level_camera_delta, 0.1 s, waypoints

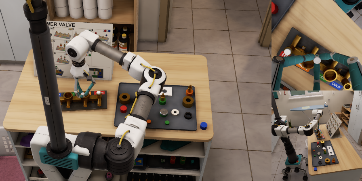R -244 1392 1259, 0 100 -1, -99 0 -13, 13, tips 0 -12 199, 11 7 199, -12 7 199. Base. Camera 1495, 1 74 68, 100 -1 0

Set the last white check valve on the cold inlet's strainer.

R387504522501500500488t500511496i485491494m515493494 B500500500
